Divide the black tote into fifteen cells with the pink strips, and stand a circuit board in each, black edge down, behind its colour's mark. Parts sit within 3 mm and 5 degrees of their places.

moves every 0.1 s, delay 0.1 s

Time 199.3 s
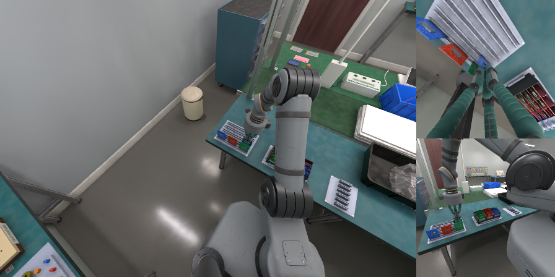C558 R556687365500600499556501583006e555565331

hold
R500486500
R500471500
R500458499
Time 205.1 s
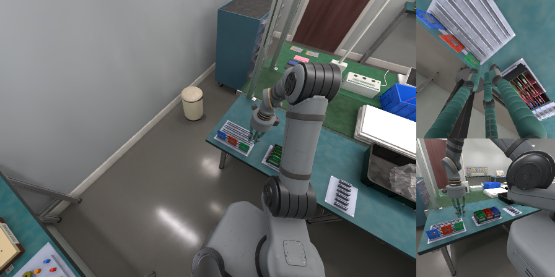C558 R559677363500600499556501583022e557558325

R452501521
R452501521
R453501521
R454501520
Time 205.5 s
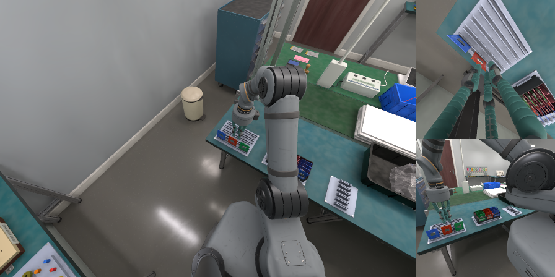C558 R538677372500600499556501583022e543563329

R462503517
R471506513
R484505508
hold
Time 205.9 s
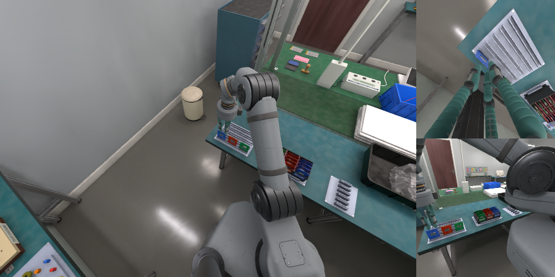C558 R521679379501600498556501583022e532571333

hold
hold
hold
R500507500
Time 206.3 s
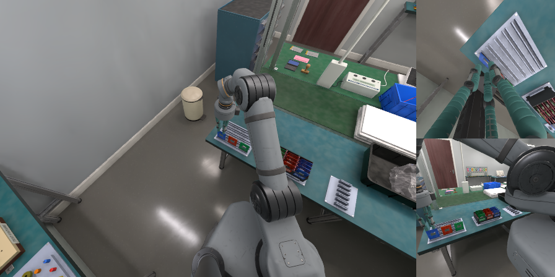C558 R520679379500600499556501583022e532571333

R500514500
R500516499
R500513500501500500478
R500509500
